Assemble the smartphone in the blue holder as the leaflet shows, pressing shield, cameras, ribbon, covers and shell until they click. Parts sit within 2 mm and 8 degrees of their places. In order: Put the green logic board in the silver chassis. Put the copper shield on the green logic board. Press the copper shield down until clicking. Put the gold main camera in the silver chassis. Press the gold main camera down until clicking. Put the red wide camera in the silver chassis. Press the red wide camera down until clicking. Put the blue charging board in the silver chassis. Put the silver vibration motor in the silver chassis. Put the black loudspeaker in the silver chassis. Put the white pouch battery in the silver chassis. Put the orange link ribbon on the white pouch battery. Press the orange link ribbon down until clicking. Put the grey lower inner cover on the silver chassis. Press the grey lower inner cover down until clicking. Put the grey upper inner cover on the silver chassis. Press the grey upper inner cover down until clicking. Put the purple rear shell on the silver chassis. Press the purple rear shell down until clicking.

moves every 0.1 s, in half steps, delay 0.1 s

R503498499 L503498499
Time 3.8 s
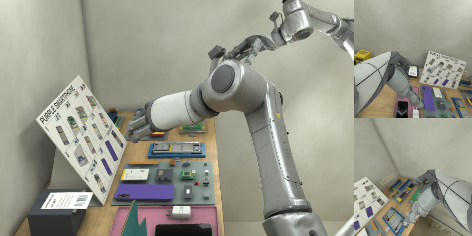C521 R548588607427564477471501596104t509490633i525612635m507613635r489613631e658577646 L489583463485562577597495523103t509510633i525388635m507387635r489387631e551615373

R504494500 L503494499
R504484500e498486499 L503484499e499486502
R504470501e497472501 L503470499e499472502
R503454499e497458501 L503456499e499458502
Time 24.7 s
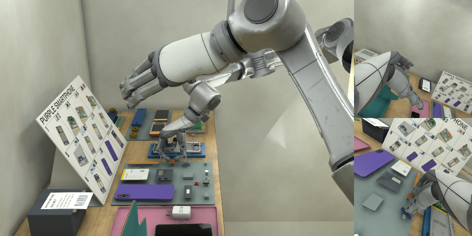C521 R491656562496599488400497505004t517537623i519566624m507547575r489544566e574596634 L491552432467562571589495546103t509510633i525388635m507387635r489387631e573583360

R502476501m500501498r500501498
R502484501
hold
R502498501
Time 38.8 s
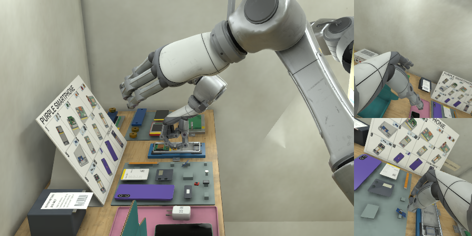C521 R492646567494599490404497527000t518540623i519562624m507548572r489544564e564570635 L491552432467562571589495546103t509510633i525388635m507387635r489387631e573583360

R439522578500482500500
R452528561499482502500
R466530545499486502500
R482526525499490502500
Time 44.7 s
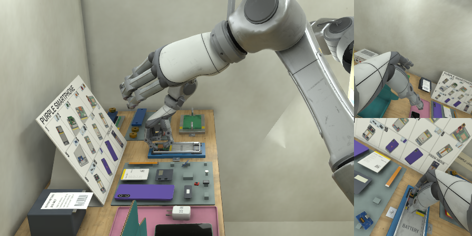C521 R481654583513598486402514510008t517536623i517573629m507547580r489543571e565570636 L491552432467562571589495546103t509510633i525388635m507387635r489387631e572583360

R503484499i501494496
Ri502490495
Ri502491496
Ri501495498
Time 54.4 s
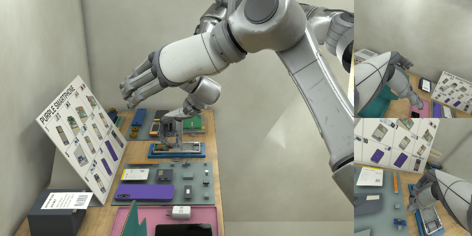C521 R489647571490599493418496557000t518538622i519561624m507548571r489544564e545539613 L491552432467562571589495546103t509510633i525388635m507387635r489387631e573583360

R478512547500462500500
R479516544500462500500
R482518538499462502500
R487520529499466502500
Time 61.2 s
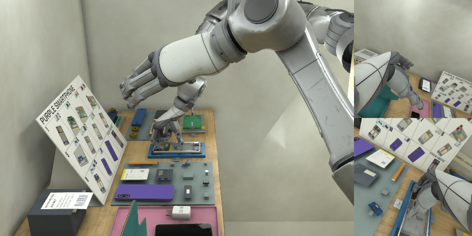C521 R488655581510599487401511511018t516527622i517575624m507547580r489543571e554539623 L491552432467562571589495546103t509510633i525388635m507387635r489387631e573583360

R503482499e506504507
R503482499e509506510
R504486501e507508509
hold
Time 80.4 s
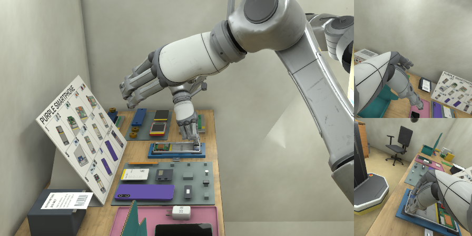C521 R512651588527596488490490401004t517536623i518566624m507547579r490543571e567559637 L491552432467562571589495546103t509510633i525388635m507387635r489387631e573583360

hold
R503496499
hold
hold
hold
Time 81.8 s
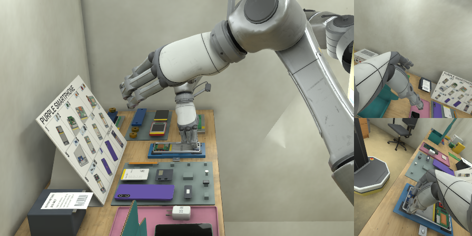C521 R511655588515598510492512401004t517536623i518566624m507547579r490543571e565554636 L491552432467562571589495546103t509510633i525388635m507387635r489387631e573583360

R503504499
R503506499
R501506498
R502508501
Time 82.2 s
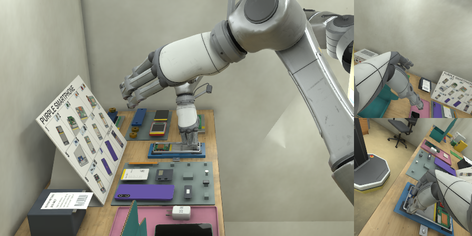C521 R511657588514598512492514401003t517536623i519564623m507547579r490543571e565554635 L491552432467562571589495546103t509510633i525388635m507387635r489387631e573583360

R502508501
Ri499502502
R503508503i499503502
Ri499504503
R504506508i499505503
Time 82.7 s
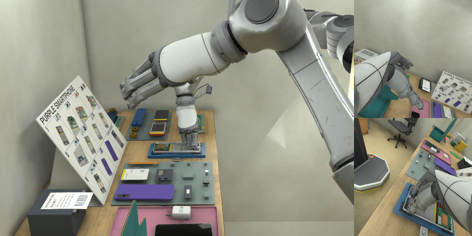C521 R511657587514598512492513401002t517536623i519562622m507547579r490543571e565554635 L491552431467562571589495546103t509510633i525388635m507387635r489387631e573583360

R503506510
R503508510i499505504
R504508508
hold
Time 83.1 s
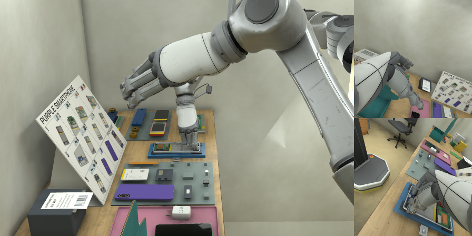C521 R511657588513598512492513401003t517536623i519564623m507547580r490543571e565554635 L491552431467562571589495546103t509510633i525388635m507387635r489387631e573583360

R504500506i498505503
R504494508
R502486505
R504482501
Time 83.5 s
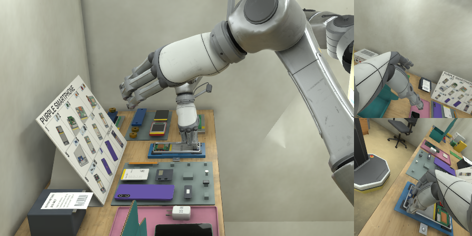C521 R511656589514598512492513401005t517536623i518568625m507547580r490543571e566554636 L491552432467562571589495546103t509510633i525388635m507387635r489387631e572583360

R503480499i500499499
R503484499i501497498
R502490501i501497498
hold
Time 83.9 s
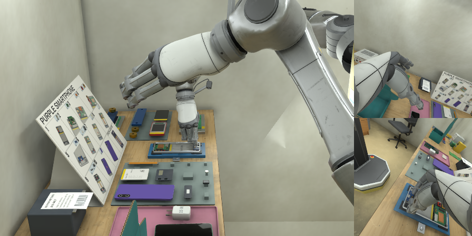C521 R511653589514598513492514401005t517536623i518567625m507547580r490543571e566551636 L491552432467562571589495546103t509510633i525388635m507387635r489387631e573583360

hold
Ri500499500
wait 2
R503502497
R505504493
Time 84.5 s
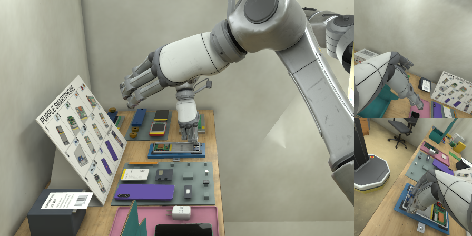C521 R511653589514598513492514401004t517536623i519566624m507547580r490543571e567551636 L491552432467562571589495546103t509510633i525388635m507387635r489387631e573583360

R505510493
R503514497
R503512499
R503506499
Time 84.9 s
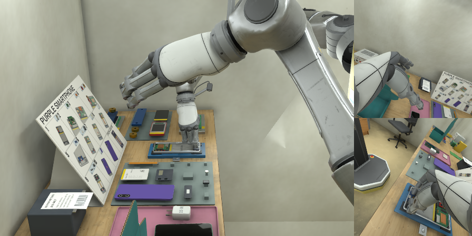C521 R511655588514598513492514401004t517536623i519566624m507547580r490543571e566553636 L491552432467562571589495546103t509510633i525388635m507387635r489387631e573583360

R503504499
R503504499
R503504499
R503504499
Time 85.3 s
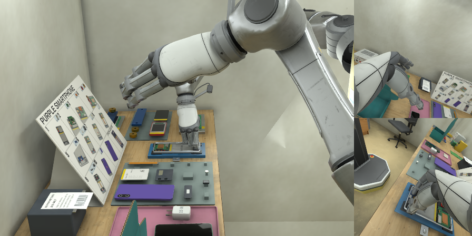C521 R511657588514598512492514401004t517536623i519565624m507547580r490543571e566553636 L491552432467562571589495546103t509510633i525388635m507387635r489387631e573583360

R502504501
hold
R503504503i499501501
R502504505
R504502508i499502501
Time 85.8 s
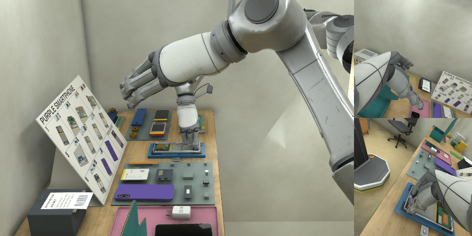C521 R511657588514598512492513401003t517536623i519564623m507547580r490543571e565554636 L491552432467562571589495546103t509510633i525388635m507387635r489387631e573583360

R504502508
R504502506
R502500505
hold
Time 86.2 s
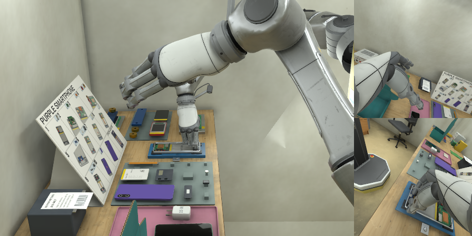C521 R512657589514598512492513401004t517536623i518566623m507547580r490543571e566554636 L491552432467562571589495546103t509510633i525388635m507387635r489387631e573583360

hold
R504496501
R504490501i500500501
R502484501
R502480501i500499500
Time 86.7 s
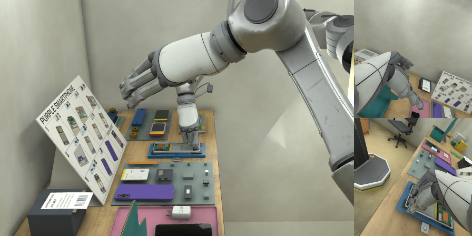C521 R512656590514598513492514401004t517536623i518566624m507547580r490543571e566553636 L491552432467562571589495546103t509510633i525388635m507387635r489387631e573583360

R500480500
R500484500i500499499
hold
R503496499
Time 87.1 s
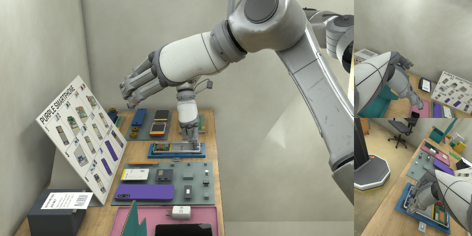C521 R511653590514598513492514401004t517536623i518566624m507547580r490543571e567552637 L491552432467562571589495546103t509510633i525388635m507387635r489387631e573583360

hold
hold
hold
R503494499500494504500
R503490497502488507500
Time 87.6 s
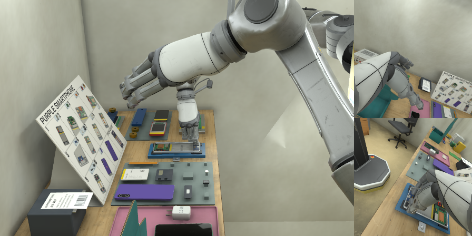C521 R512653590513598513492514401004t517536623i519565624m507547580r490543571e567551637 L491552432467562571589495546103t509510633i525388635m507387635r489387631e573583360

R506484489501478509500
R507482481501470509500
R508482473503466510500
R509484469503464510500e480486484
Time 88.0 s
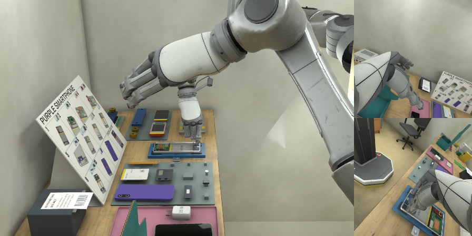C521 R512650587504599515508515401004t517536623i519565624m507547580r490543571e567550637 L491552432467562571589495546103t509510633i525388635m507387635r489387631e573583360

R510486467502464511500
R510490467502464511500
R509492465504464512500
R511492466505464510500
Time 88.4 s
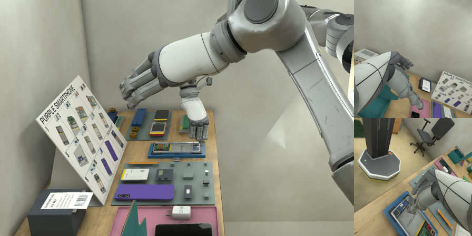C521 R513647580490598517536519409004t517536623i519565624m507547580r490543571e564547634 L491552432467562571589495546103t509510633i525388635m507387635r489387631e573583360

R510494467505464510500
R510494467505464510500
R508494467507466509500
R509494465507466509500
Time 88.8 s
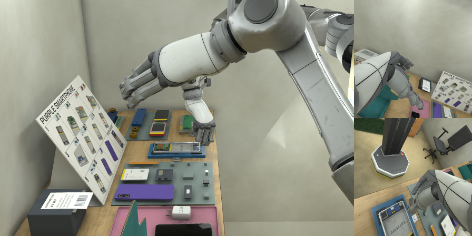C521 R514647574480596517554525420004t517536623i519565624m507547580r490543571e561545631 L491552432467562571589495546103t509510633i525388635m507387635r489387631e573583360

R508496467508464507500
R510498467507464505500
R508498467506466502500
R508498467507466498500
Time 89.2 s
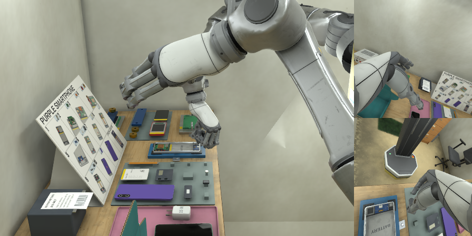C521 R515646566471594515571532437004t517536623i519565624m507547580r490543571e555543626 L491552432467562571589495546103t509510633i525388635m507387635r489387631e573583360

R506498466507464494500
R506498468506464489500e458500452
R506498468507466486500
R506498468507466486500
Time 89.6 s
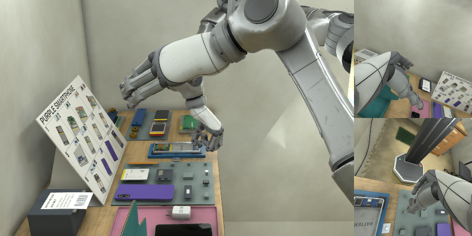C521 R516646559472595512586530460004t517536623i519565624m507547580r490543571e548543618 L491552432467562571589495546103t509510633i525388635m507387635r489387631e573583360

R504500467507466486500
R506502468506464485500
R506502468506464483500
R506502468506464483500
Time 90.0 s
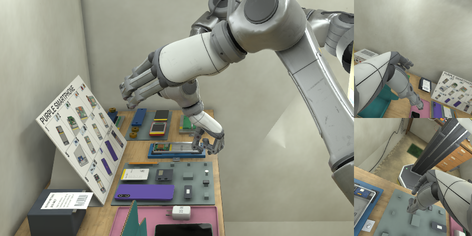C521 R517646552480597510596522485004t517536623i519565624m507547580r490543571e540545607 L491552431467562571589495546103t509510633i525388635m507387635r489387631e573583360

R504504465506464483500
R504506467506466485500
R505508470506466485500
R506508472506464485500
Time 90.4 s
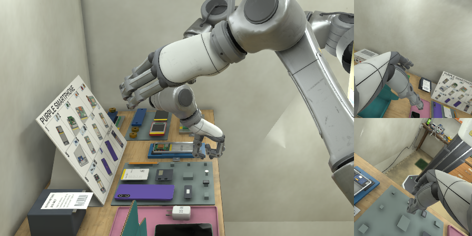C521 R518648545489599511599510511004t517536623i519565624m507547580r490543571e533548595 L491552431467562571589495546103t509510633i525388635m507387635r489387631e573583360

R504510478505466487500
R501510485504470489500
R502508494503480491500
R503504499501488492500
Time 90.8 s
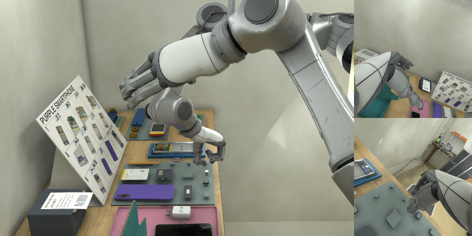C521 R518650541496599512594499533004t517536623i519565624m507547580r490543571e528552584 L491552431467562571589495546103t509510633i525388635m507387635r489387631e573583360

R502502501
hold
hold
hold
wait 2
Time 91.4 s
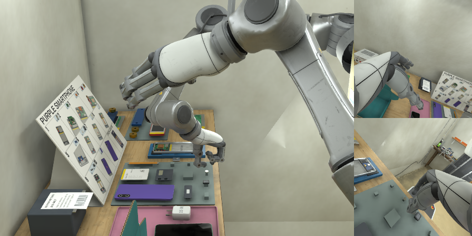C521 R518650540499599512593497536004t517536623i519565624m507547580r490543571e527553582 L491552431467562571589495546103t509510633i525388635m507387635r489387631e573583360

hold
R502500505
hold
hold
R501498503
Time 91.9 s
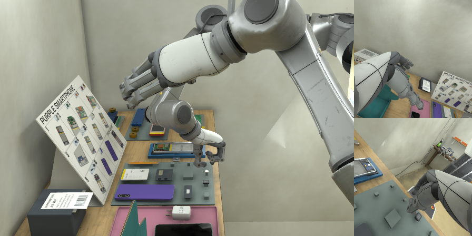C521 R518651541499599512593497536004t517536623i519565624m507547580r490543571e528553582 L491552431467562571589495546103t509510633i525388635m507387635r489387631e573583360

hold
R501500503
R499508508
R498516512
R497524514
R498526512
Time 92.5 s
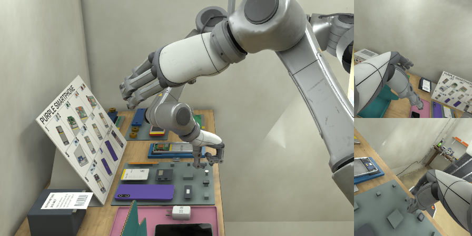C521 R518653542499599512593497536004t517536623i519565624m507547580r490543571e528555582 L491552431467562571589495546103t509510633i525388635m507387635r489387631e573583360

R499520508
R501512503
hold
hold
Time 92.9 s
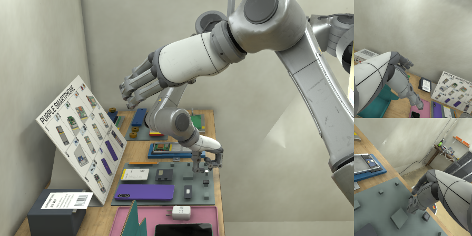C521 R517657543499599512593497536004t517536623i519565624m507547580r490543571e527558582 L491552431467562571589495546103t509510633i525388635m507387635r489387631e573583360

R501498503t500503500i500498500
Rt501506500i501495500
hold
Rt501506500i500495500
Rt501505500i500495500
